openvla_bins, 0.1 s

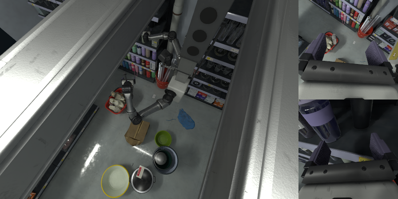R -29 -911 1683, 8 -86 50, 100 7 -3, 94. L -186 -183 1165, -5 -56 82, 100 -2 5, 94. Base. Camera 2518, 0 -38 -92

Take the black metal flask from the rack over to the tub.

137 116 132 129 129 129 255 128 128 128 128 128 128 255 128 128 128
